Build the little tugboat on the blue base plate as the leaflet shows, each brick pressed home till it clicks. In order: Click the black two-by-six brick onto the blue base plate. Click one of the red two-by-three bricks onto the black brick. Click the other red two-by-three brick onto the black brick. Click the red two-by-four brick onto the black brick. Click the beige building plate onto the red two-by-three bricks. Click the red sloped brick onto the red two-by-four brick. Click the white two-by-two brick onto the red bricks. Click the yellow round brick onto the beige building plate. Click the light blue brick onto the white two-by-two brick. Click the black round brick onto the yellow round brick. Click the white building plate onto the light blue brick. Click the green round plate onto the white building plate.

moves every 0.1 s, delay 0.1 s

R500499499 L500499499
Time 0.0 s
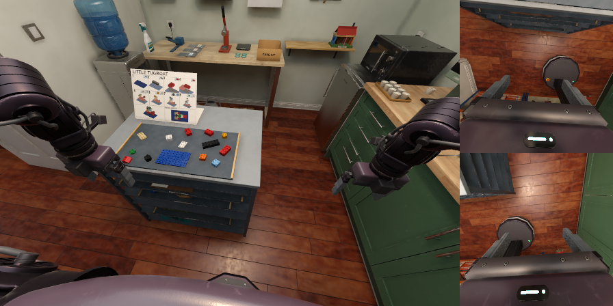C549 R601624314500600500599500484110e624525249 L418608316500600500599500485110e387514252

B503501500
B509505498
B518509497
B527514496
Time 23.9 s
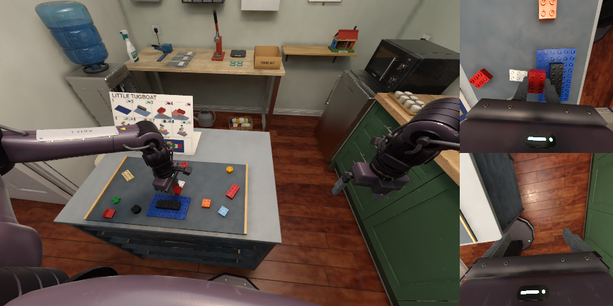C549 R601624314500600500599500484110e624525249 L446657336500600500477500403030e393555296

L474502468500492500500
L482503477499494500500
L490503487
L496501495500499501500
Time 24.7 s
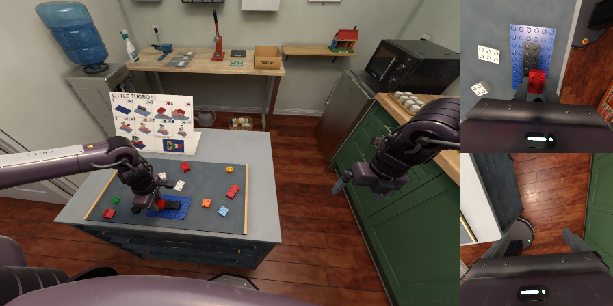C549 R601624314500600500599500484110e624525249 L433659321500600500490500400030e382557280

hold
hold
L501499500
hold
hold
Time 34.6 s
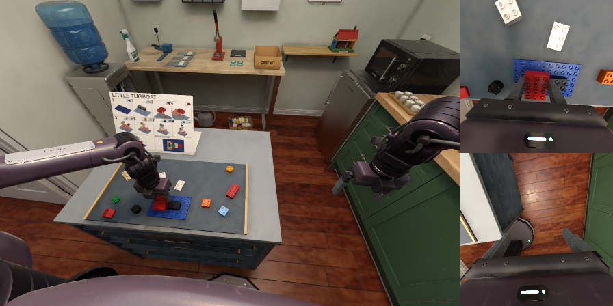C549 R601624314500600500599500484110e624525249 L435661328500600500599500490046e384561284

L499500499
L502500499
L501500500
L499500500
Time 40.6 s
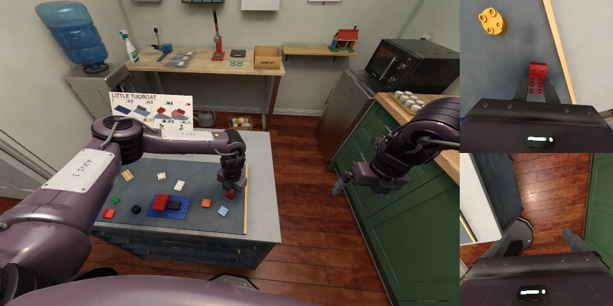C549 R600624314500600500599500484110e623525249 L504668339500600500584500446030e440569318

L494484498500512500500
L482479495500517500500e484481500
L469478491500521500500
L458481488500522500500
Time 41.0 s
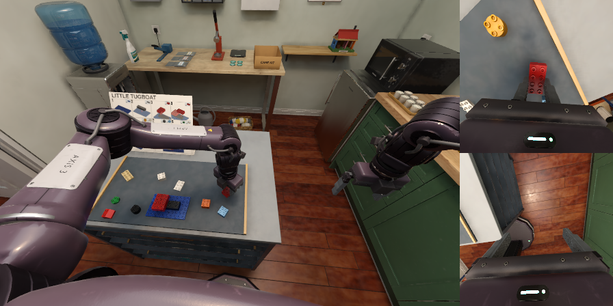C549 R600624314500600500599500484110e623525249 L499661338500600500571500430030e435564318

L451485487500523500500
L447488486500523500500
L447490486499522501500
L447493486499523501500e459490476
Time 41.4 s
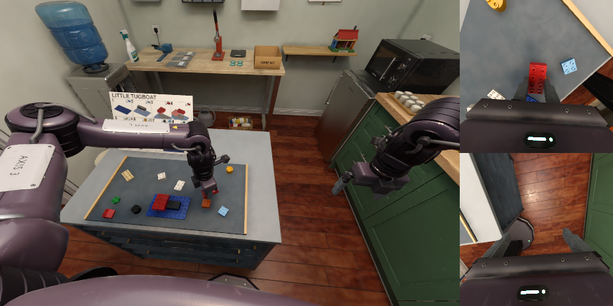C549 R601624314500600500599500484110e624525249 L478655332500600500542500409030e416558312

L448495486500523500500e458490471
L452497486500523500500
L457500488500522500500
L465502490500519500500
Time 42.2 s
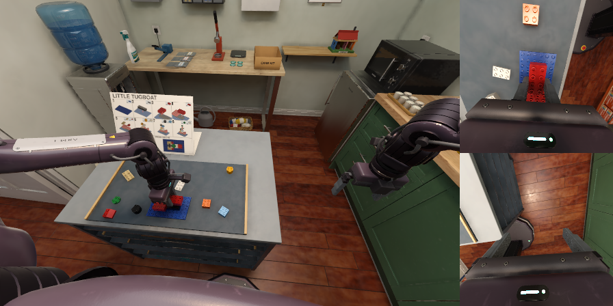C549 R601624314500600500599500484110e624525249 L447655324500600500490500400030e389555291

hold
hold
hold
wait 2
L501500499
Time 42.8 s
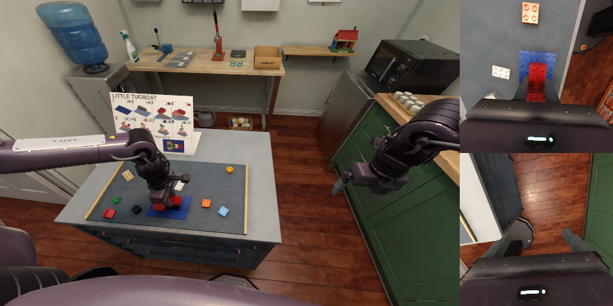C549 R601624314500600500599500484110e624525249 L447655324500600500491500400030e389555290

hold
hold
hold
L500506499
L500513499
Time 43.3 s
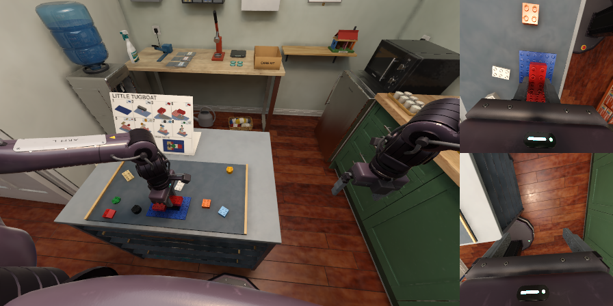C549 R601624314500600500599500484110e624525249 L447655324500600500491500400030e389555290

L499514499
L499511499
L498507499
L498503498
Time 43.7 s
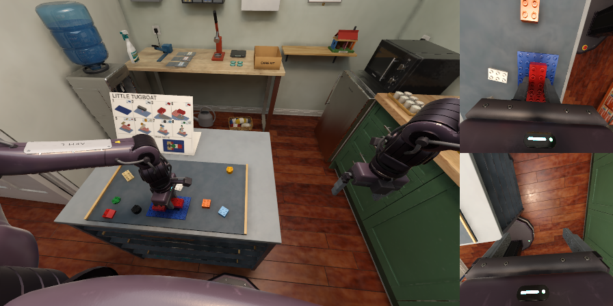C549 R601624314500600500599500484110e624525249 L447660324500600500491500400030e390557292

L498501498
hold
L499500499
L500500501
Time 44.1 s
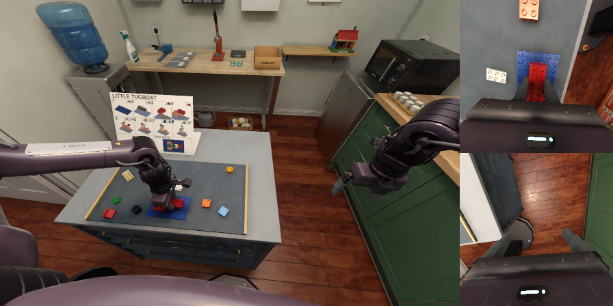C549 R601624314500600500599500484110e624525249 L446661324500600500491500400030e389558292

L500500499
L500500497
L500500498
L500501500
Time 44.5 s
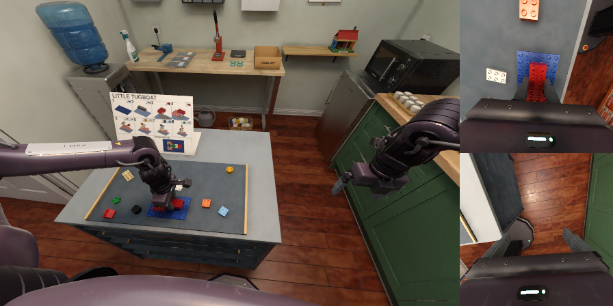C549 R601625314500600500599500484110e624525249 L446661324500600500491500400030e389558291

L500503500
L500506500
L500509500
L500511500
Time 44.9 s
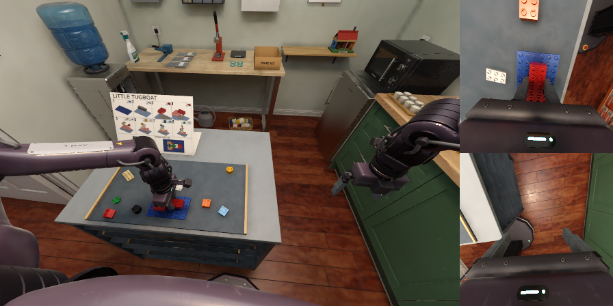C549 R601625314500600500599500484110e624525250 L446662325500600500491500400030e390558293

L500510500
hold
L500507500
L500503499
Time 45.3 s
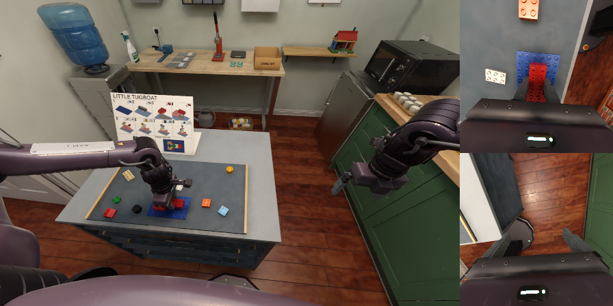C548 R601625315500600500599500484110e623525251 L446662325499600500491500400030e390558294

L500502499
hold
hold
hold
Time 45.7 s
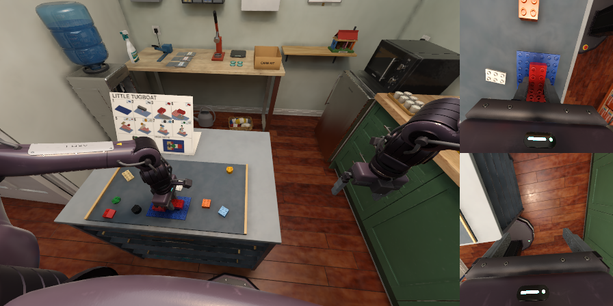C549 R601624314500600500599500484110e624525250 L446662324499600500491500400030e390558292

L500501499500500499512
hold
hold
hold
hold
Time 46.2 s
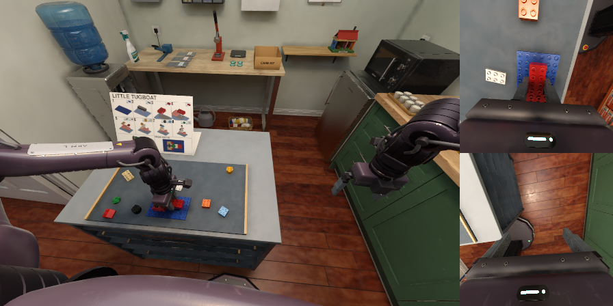C549 R601624314500600500599500484110e624525249 L446662324500600500491500400039e390558292

hold
L500498500
Re498500503 L500491499e501494501
L497483501501499500535
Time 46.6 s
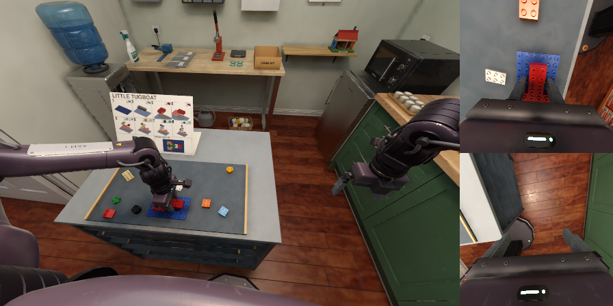C549 R601624314500600500599500484110e624525249 L446662324500600500491500400042e390558292

L486480508500495500500
L472483515500490500500
L460490523500486500500
L452496527500483500500
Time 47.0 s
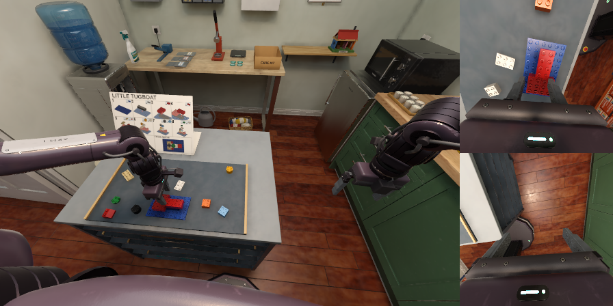C549 R601624314500600500599500484110e623525249 L438654329500600500501500400055e386555287

L450500529500481500500
L450502529500481500500
L450504529500481501500e502499504
L451505528500480501500e506498510
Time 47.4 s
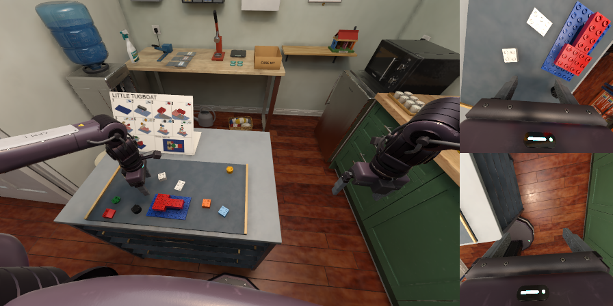C549 R601624314500600500599500484110e624525249 L415655342501600500530499405077e383556282

L452507529501481501500
L452509528501481500500
L456511525500481500500
L461513523500481501500
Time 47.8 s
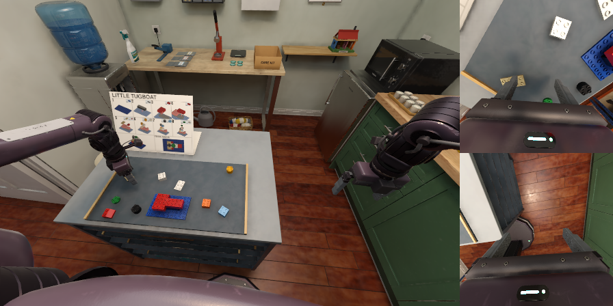C549 R601624314500600500599500484110e624525249 L396658354501600500554499416077e386556287

L471513517501484501500
L480511511501488501500
L489507505501494501500
L496503501
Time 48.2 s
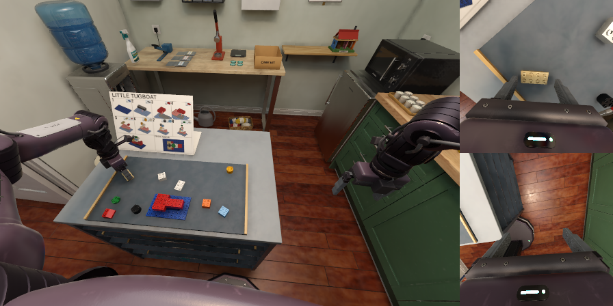C549 R601624314500600500599500484110e624525248 L382664362500600500573500432077e393561295

L499500499500500500500
hold
L501499499
hold
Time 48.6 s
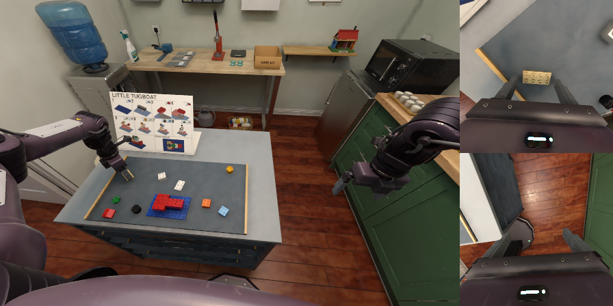C549 R601624314500600500599500484110e624525249 L381665363500600500574500432077e394562296

L501500498
L501506498
L500512498
L501511498
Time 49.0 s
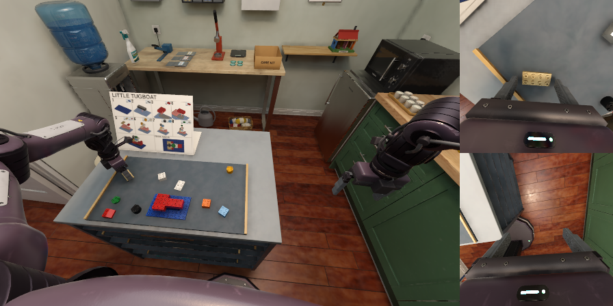C549 R601624314500600500599500484110e624525249 L381667362500600500574500432077e395563297

L501507499500500500460
L500502499501500500460
L501499498501500500460
hold
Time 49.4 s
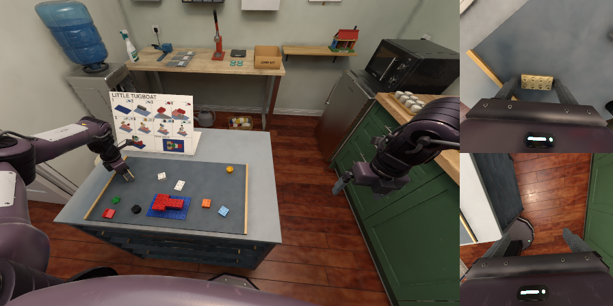C549 R601624314500600500599500484110e624525249 L381670362500600500574500432077e395565297

hold
L500499499500500500460
L500499499500500500490
L501499498500500501490
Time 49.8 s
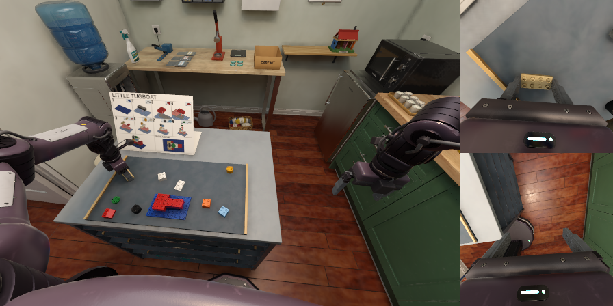C549 R601624314500600500599500484110e624525249 L381670363500600500574500432063e395565297

L501498498500501500490
L502491497500505500500
L505483495500510500500
L515478488500514500500e489482490
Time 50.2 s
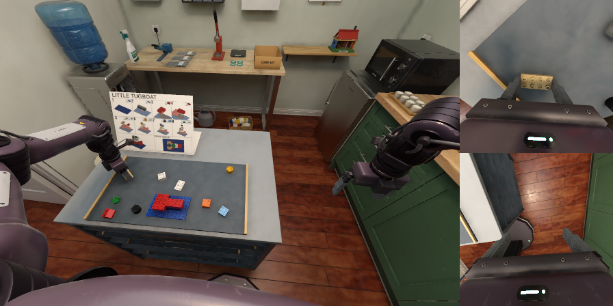C549 R601624314500600500599500484110e624525249 L382667362500600500570500428063e394564296

L525477480500517500500
L536479472500519500500
L543484467500520500500
L546487467500520500500
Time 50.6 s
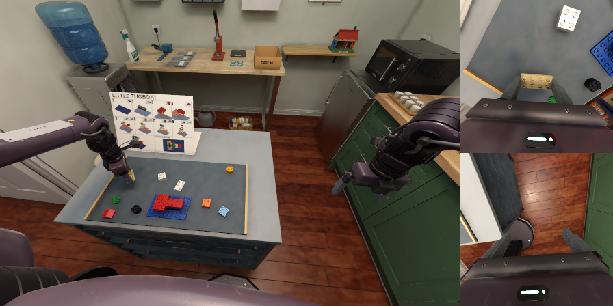C549 R601624314500600500599500484110e624525249 L392660354500600500551500414063e387557287

L546490466499519500500
L546493465499519500500
L546495466499519499500
L543497468499519499500e500498500
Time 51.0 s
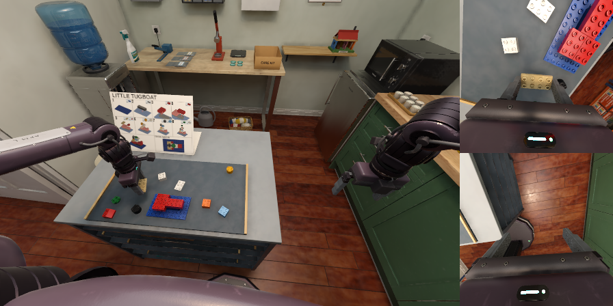C549 R601624314500600500599500484110e624525249 L415655338499600500520501402063e382556279

L538499471500519500500e502497504
L530501477500516500500e503498506
L522502483500512499500e504500507
L512502490500506499500
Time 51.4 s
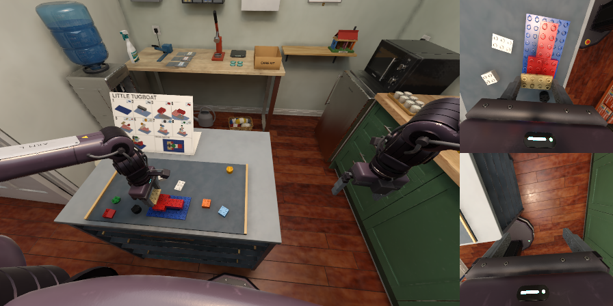C549 R601624314500600500599500484110e624525249 L430655327500600500493500400063e382556280

L505501495500502500500
hold
hold
hold
L500503499
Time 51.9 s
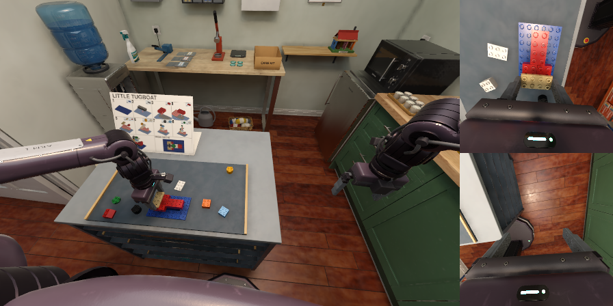C549 R601624314500600500599500484110e624525249 L432656325500600500490500401063e382556280

L500507499
L501506499
L501503500
L499501500
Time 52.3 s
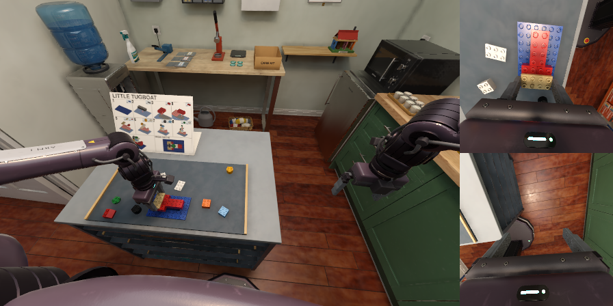C549 R601624314500600500599500484110e624525249 L433658325500600500490500401063e383556281

L498500500
L498501499
L499501497
L501500498
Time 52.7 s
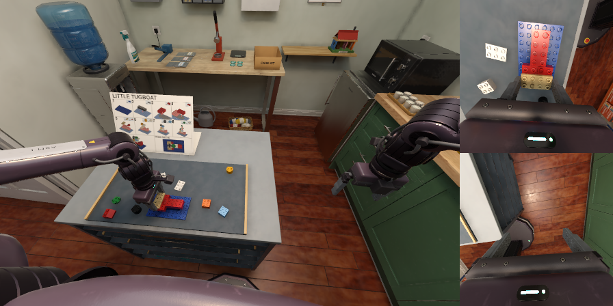C549 R601624314500600500599500484110e624525249 L432658326500600500490500401063e383556282

L501500500
L499500500
L497501499
L498503498
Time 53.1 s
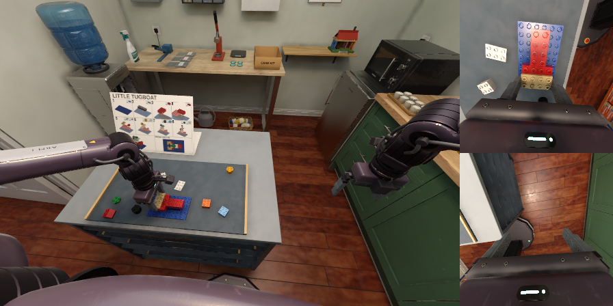C549 R601624314500600500599500484110e624525249 L432658326500600500490500401063e383556282

L500506498
L500510498
L500514498
L500513498
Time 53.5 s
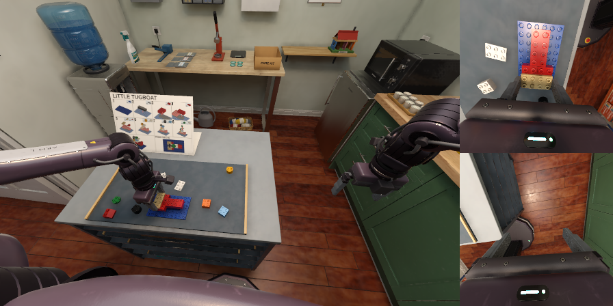C549 R601625314500600500599500484110e623525250 L432659326500600501490501401063e383557282

L500512498
L500507498
L500501498
L500500498
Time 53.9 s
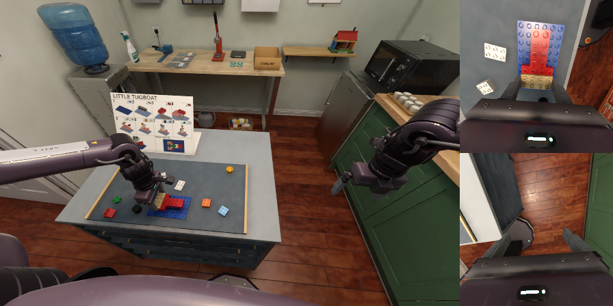C548 R601625315500600500599500484110e623525251 L432659326500600501490501401063e383557283

hold
hold
hold
hold
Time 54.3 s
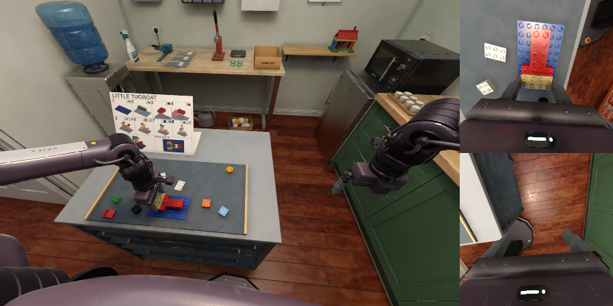C549 R601624314500600500599500484110e624525249 L432659325500600501490500401063e383557282

L500500499499500499512
hold
L500500498500500500500
hold
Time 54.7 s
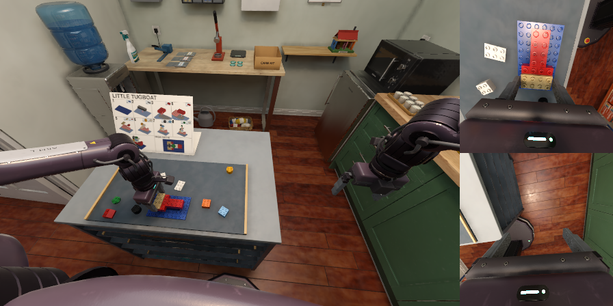C549 R601624314500600500599500484110e624525249 L432659325500600500490500401074e383557282

L500498499
L498491499
L494485498500500500471
L480488495
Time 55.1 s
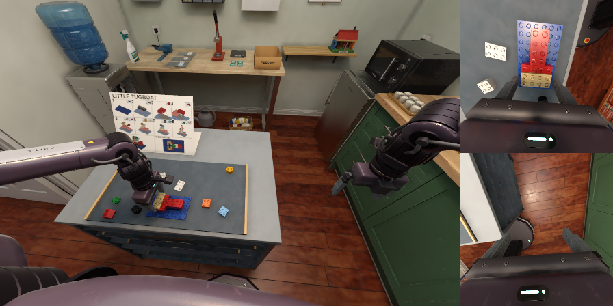C549 R601624314500600500599500484110e624525249 L432657325500600500490500401075e382557281

L464494492500499500500
L452498491
L446501490500498500500
L445505489500498500500
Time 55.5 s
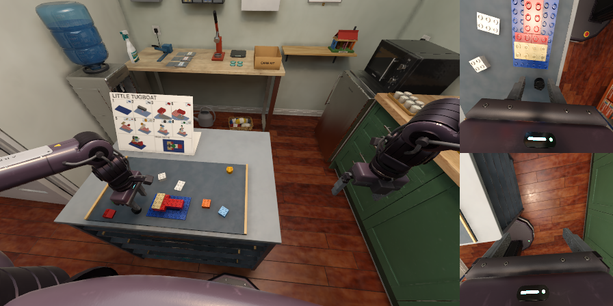C549 R601624314500600500599500484110e624525249 L415655322500600500491500400046e377558268

L447507490500498500500e495508470
L451508491
L456509491500499501500
L466509493500499501500
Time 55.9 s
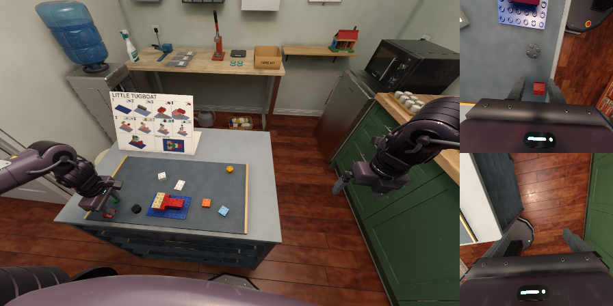C549 R601624314500600500599500484110e624525249 L394657319501600500494500400046e374560253

L477509495500499500500
L488506497
L495503498
hold
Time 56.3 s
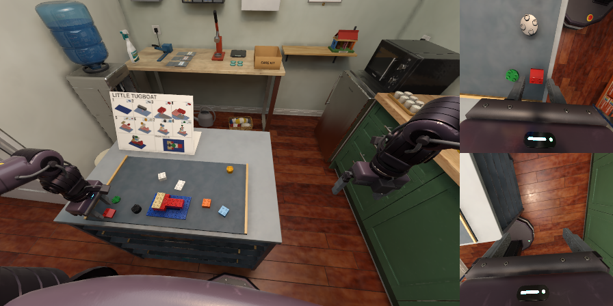C549 R601624314500600500599500484110e624525249 L383661316501600500495500400046e374560250

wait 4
L501499499
hold
hold
L502509499
